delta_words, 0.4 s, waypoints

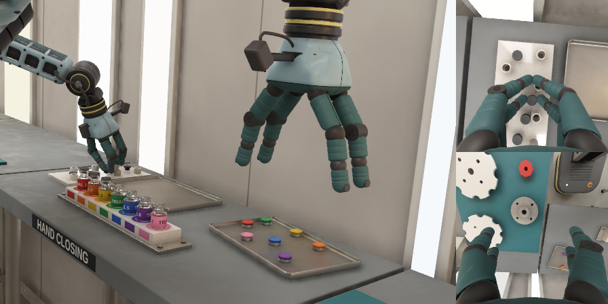R 85 118 598, 0 100 0, -70 0 71, 112, tips 19 -66 131, 19 66 131, -19 66 131, -19 -66 131. L -260 295 1344, 27 92 27, 70 0 -71, 0, tips 19 7 131, 19 -6 131, -19 -15 131, -19 15 132. Base. Camera 332, 1 18 98, 100 -7 0

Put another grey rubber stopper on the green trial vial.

R near 1 tipaway 0 L right 40 up 57 near 147 tipaway 0t500498499i500504498m500506498r500494498 B500500500
